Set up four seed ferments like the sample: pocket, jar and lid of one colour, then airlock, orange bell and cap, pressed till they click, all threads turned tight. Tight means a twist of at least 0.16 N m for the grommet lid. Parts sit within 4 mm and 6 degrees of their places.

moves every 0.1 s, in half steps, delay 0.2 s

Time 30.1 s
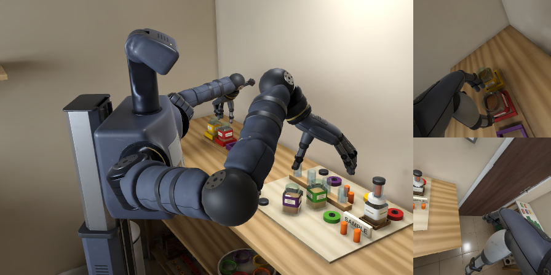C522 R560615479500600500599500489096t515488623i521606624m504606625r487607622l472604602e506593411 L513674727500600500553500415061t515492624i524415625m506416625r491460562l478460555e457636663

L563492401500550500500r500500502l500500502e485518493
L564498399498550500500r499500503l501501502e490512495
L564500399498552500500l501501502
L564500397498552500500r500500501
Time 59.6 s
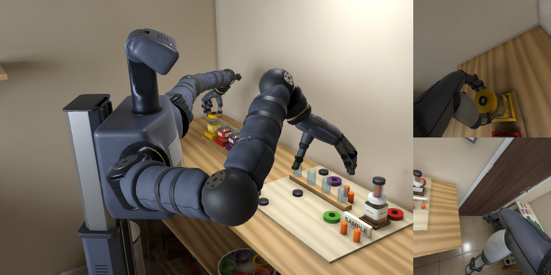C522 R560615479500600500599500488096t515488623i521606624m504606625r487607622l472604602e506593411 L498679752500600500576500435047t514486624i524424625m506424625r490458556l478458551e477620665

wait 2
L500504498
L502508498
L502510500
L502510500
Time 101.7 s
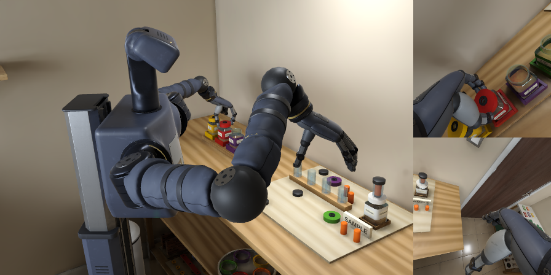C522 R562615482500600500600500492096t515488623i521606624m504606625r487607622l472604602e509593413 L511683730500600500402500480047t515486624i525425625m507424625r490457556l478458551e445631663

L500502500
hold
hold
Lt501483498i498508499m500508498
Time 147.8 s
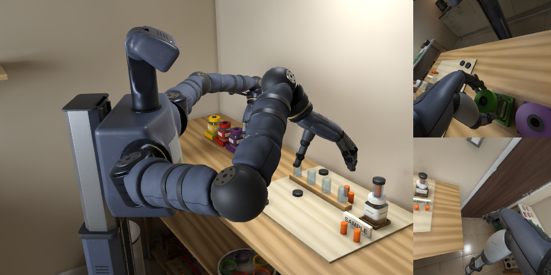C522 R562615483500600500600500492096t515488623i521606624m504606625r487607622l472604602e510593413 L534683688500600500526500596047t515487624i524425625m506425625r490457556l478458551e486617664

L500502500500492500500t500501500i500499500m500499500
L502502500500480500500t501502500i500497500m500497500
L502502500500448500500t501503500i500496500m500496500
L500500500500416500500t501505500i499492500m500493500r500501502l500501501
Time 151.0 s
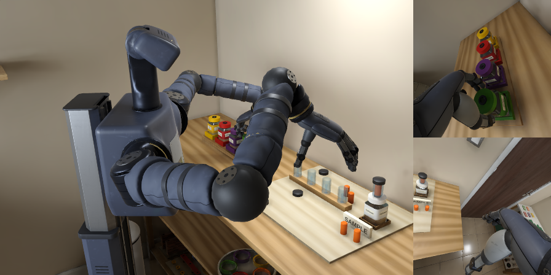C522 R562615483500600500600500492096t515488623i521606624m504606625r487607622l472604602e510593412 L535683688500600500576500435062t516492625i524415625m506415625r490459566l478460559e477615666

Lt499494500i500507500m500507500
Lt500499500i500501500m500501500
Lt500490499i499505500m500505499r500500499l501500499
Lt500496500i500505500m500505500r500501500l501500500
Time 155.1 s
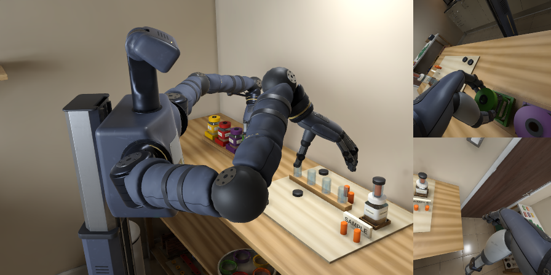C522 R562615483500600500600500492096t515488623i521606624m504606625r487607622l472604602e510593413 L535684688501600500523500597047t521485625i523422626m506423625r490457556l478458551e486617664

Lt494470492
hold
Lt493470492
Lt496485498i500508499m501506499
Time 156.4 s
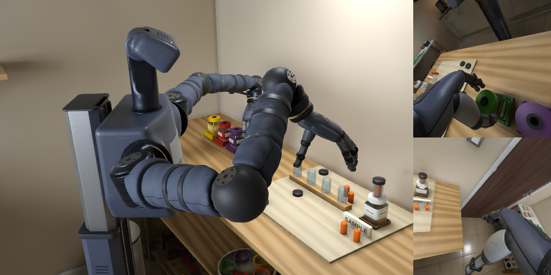C522 R562615483500600500600500492096t515488623i521606624m504606625r487607622l472604602e510593413 L534680688500600500526500596065t517494625i523414626m506414625r490460559l478460554e485617665

L554466435r500500502l501501504
L568482420r500500502
L572494412r500500502e531492493
Re498496498 L570500412r500500502e539490490
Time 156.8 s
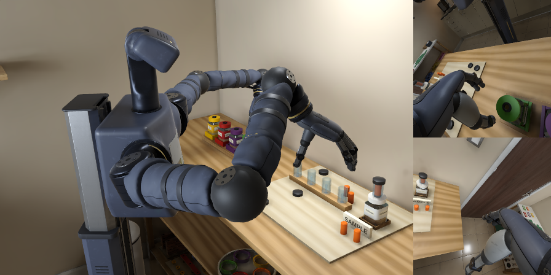C522 R562615483500600500600500492096t515488623i521606624m504606625r487607622l472604602e510593413 L545672676500600500527500596064t515493625i524414625m506414625r490460563l479461559e487616664

L570502412500500500500r500500502e546494484
L570500414r500500502e550498483
L570500412e552496479
L570502412e557496475
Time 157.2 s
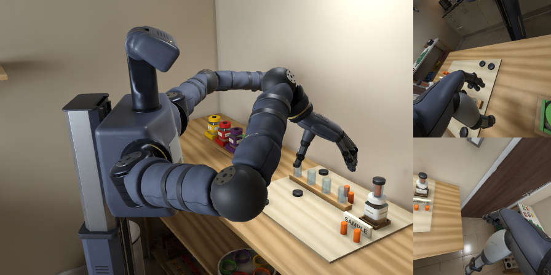C522 R562615483500600500600500492096t515488623i521606624m504606625r487607622l472604602e509593413 L560673656500600501527500596064t515493625i524414625m506414625r490460565l479461559e496614661

L566514418e561500471
L559536429
L541550450
L520552476
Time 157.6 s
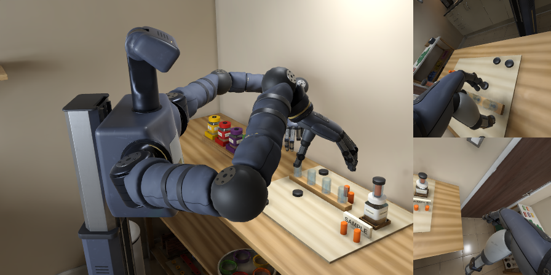C522 R562615483500600500600500492096t515488623i521606624m504606625r487607622l472604602e509593413 L574676639500600500527500596064t515493625i524414625m506414625r490460566l479461559e509614655

L505538494
L498518502
L498504500
hold
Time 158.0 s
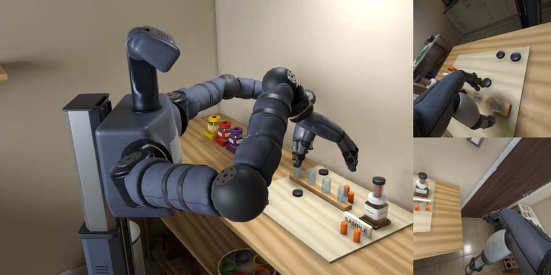C522 R562615483500600500600500492096t515488623i521606624m504606625r487607622l472604602e509593413 L577684636500600500527500596064t515493625i524414625m506414625r490460566l479461559e512617652

hold
hold
L500516504t500496500i500505500m500504500
L500532504i500506500m500505500
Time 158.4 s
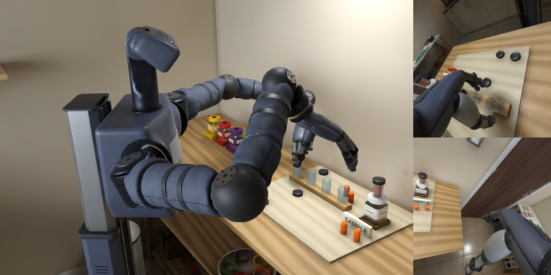C522 R562615483500600500600500492096t515488623i521606624m504606625r487607622l472604602e509593413 L577684635500600500527500596064t515493625i524414625m506414625r490460566l479461559e512617653

L500540502t500496500i500506500m500505500
L500538500t499496500i500505500m500505500
L500528498t499496500i500505500m500505500
L500518498t500496500i500505500m500505500
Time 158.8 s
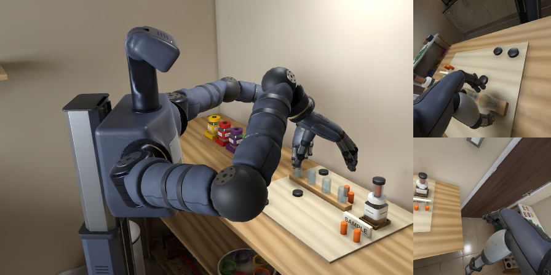C522 R562615483500600500600500492096t515488623i521606624m504606625r487607622l472604602e509593413 L577692636500600500527500596053t515488625i524421625m506420625r490460566l479461559e514621651

L500508500t500496500i500505500m500505500
Lt500496500i500505500m500505500
Lt500496500i500504500m500505500
Lt500495500i500504500m500505500
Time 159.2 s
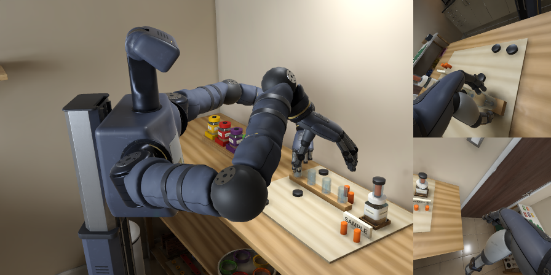C522 R562615483500600500600500492096t515488623i521606624m504606625r487607622l472604602e509593413 L577695636500600500527500596042t515483625i524427625m506426625r490460566l479461559e514622651

Lt500495500i500504500m500505500
Lt500495500i500504500m500505500
Lt500495500i500504500m500505500
Lt500495500i500504500m500505500
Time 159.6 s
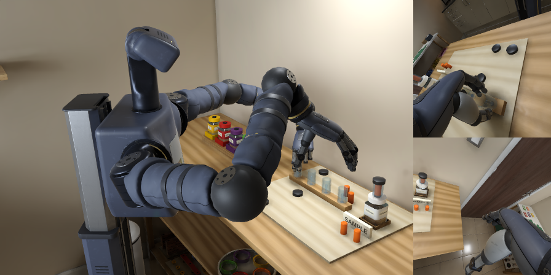C522 R562615483500600500600500492096t515488623i521606624m504606625r487607622l472604602e509593413 L577694636500600500527500596032t515478625i524432625m506432625r490460566l479461559e514622651

Lt500499500i500504500m500501500
Lt500497499i500501500m500502499
Lt501489497i499503499m500505498r500500499l500499499
Lt501481495i499506498m500509497r500500497l500500498
L500496500t501480494i499508497m499510496l501500497
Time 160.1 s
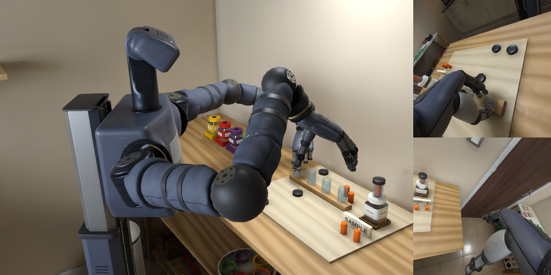C522 R562615483500600500600500492096t515488623i521606624m504606625r487607622l472604602e509593413 L577694636500600500527500596026t515476625i524435626m506435626r490460566l479461559e514622651

L500478500t501481495i499509497r500500497l501500497
L498454502500496500500r500500497e487476511
L491426511500478500500r500500497l500500498e465464527
L482408524500460500500r500500497l500500498
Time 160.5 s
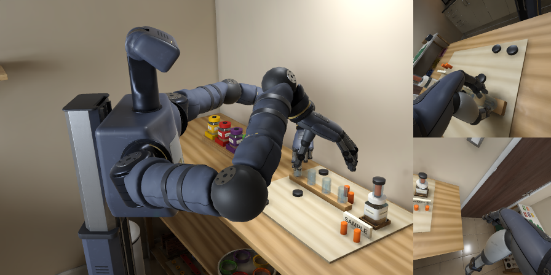C522 R562615483500600500600500492096t515488623i521606624m504606625r487607622l472604602e509593413 L577691636500600500526500596024t515474624i524435625m506435625r490460562l479461556e513619652

L465414551500450500500
L449430574500446500500r500499497l500499498
L442448587498444500500
L437464593498444500500
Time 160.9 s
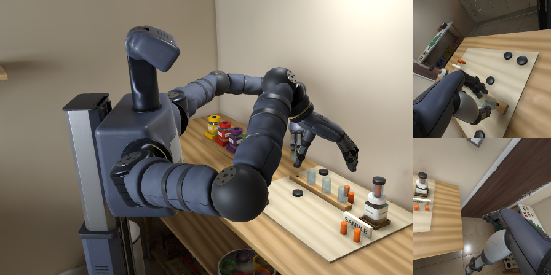C522 R562615483500600500600500492096t515488623i521606624m504606625r487607622l472604602e509593413 L571674644500600501496499600024t515474624i524435625m506435625r491460559l479461554e495614661

L435476596500444500500t501480494i498510497m500511496r499499499l500499499
L433482598500444502500t502479494r499499499
L433484596500446500500l500499499e413516504
L433486598500446500500r500499499l500499499e420520501
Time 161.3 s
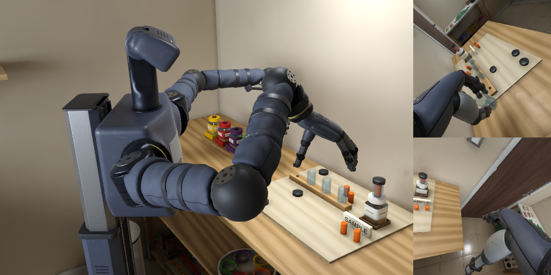C522 R562615483500600500600500492096t515488623i521606624m504606625r487607622l472604602e509593413 L558666664500600500455500590024t515474624i524435625m506435625r490459557l478459552e473615667

L435486598500444500500
L435484598502444500500
L433484596502446502500
L433484596500446502500
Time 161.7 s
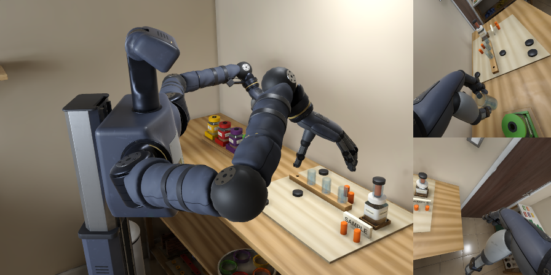C522 R562615483500600500600500492096t515488623i521606624m504606625r487607622l472604602e509593413 L544663686501600499423501563023t515474624i524435625m506435625r490458556l478458551e457619666

L435484598500444500500
L435484598502444500500
L433484596502446500500
L433484596502446500500
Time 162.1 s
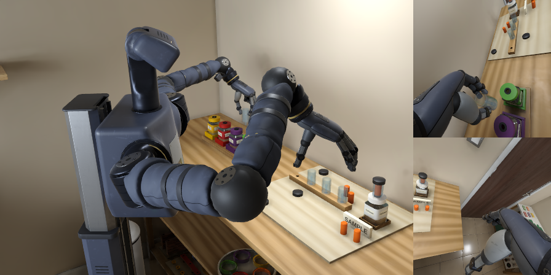C522 R562615483500600500600500492096t515488623i521606624m504606625r487607622l472604602e509593413 L529660707500600499404500527023t515474624i524435625m506435625r490458556l478458551e448619665

L435484598502444500500e490496497
L435484596500444502500e504498500
L435486596500446500500e514492505
L437494597502446500500
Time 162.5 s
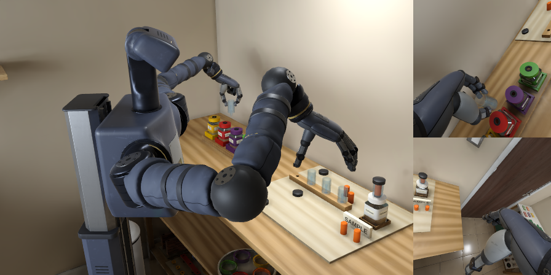C522 R562615483500600500600500492096t515488623i521606624m504606625r487607622l472604602e509593413 L515656728500600500401500485023t515474624i524435625m506435625r490458556l478458551e446618664

L442516587502448502500
L453536572502452502500
L474548544502466502500
L492546517502482500500t501479494r500499500
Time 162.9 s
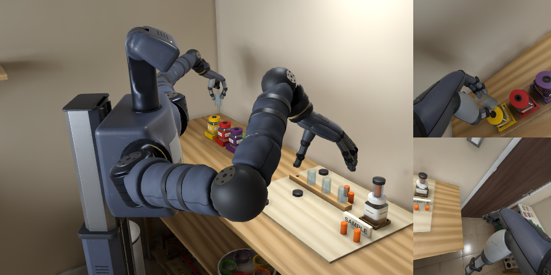C522 R562615483500600500600500492096t515488623i521606624m504606625r487607622l472604602e509593413 L501657748500600499415500448023t515474624i524435625m506435625r490458556l478458551e451616666

L502530502502492500500
L502512498
L500502498
hold
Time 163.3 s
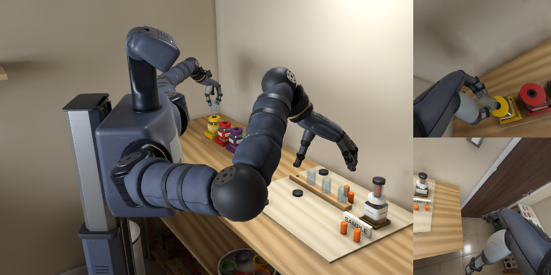C522 R562615483500600500600500492096t515488623i521606624m504606625r487607622l472604602e509593413 L499666752500600500422500437023t515474624i524435625m506435625r490457556l478458551e450618665

hold
Lt501475492i498512496m500513494
L500504500t503466487i498517494m500517492
L500510498t503465486m500518492
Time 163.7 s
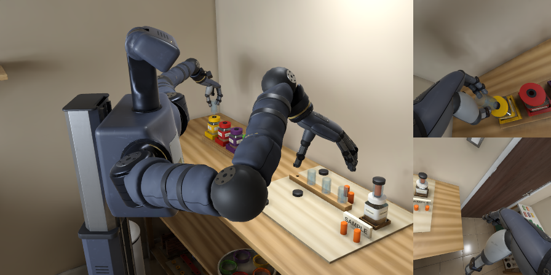C522 R562615483500600500600500492096t515488623i521606624m504606625r487607622l472604602e509593413 L499666752500600500422500437023t515474624i524435625m506435625r490457556l478458551e450618665

L500512498i497517494
L500510500
L500510500
L502510500
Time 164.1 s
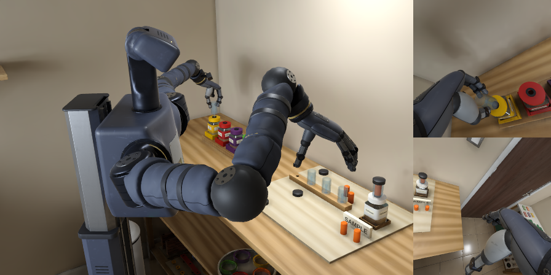C522 R562615483500600500600500492096t515488623i521606624m504606625r487607622l472604602e509593413 L499668752500600500422500437023t514473624i524436625m507435625r490457556l478458551e450619665

L500510500
L500510500t505465485
L498512500
L500512500
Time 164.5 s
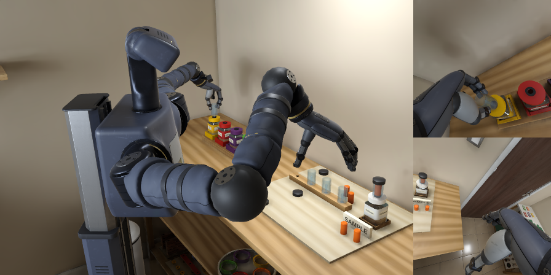C522 R562615483500600500600500492096t515488623i521606624m504606625r487607622l472604602e509593413 L499670752500600500422500437023t514473624i523436625m507435625r490457556l478458551e450620665

L500510500
L500512500
L500516500
L500520502
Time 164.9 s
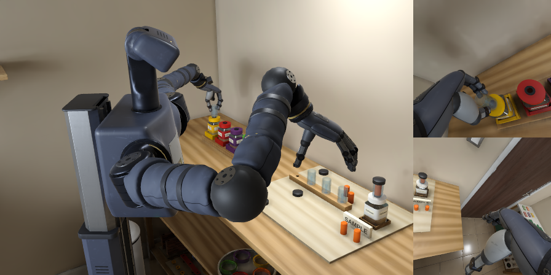C522 R562615482500600500600500492096t515488623i521606624m504606625r487607622l472604602e509593413 L499672752500600500422500437023t514473624i523436625m507435625r490457556l478458551e451621665

L498524502
L498528502
L496532504
L501508506500500500500
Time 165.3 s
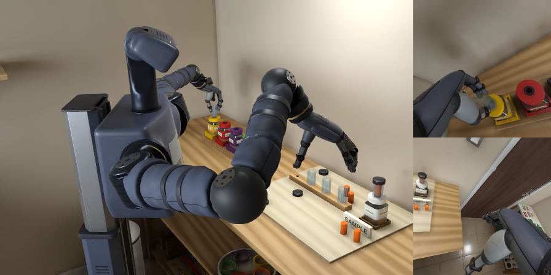C522 R561615482500600500600500492096t515488623i521606624m504606625r487607622l472604602e509593413 L499672751501600501422501437023t514473624i523436625m507435625r490457556l478458551e451621665

L500506504498500502500
L502510504
hold
hold
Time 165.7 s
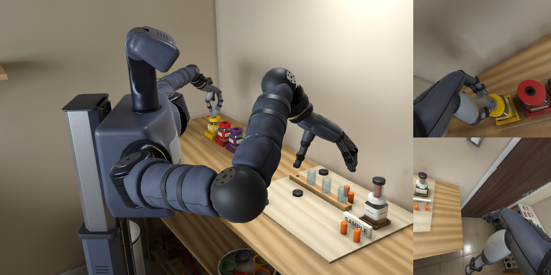C522 R562615482500600500600500492096t515488623i521606624m504606625r487607622l472604602e509593413 L499672752501600500423501437023t514474624i523436625m507436625r490457556l478458551e450621665

R502500504
L502504504
hold
hold
hold
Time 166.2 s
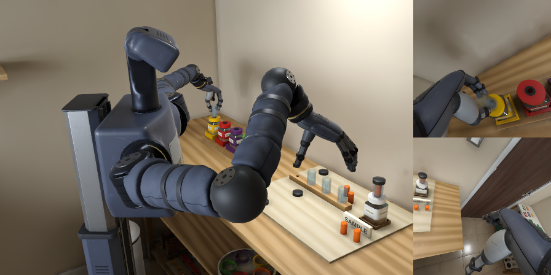C522 R562615482500600500600500492096t515488623i521606624m504606625r487607622l472604602e509593413 L499672752500600500422501437023t514474624i523436625m507436625r490457556l478458551e451621665

hold
L500502502
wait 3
L500506500500502500500t502477493i499510497m499511496
L498510498t500496499i500502499m500502499
L498510500500502502500t500501500i500499500m500499500
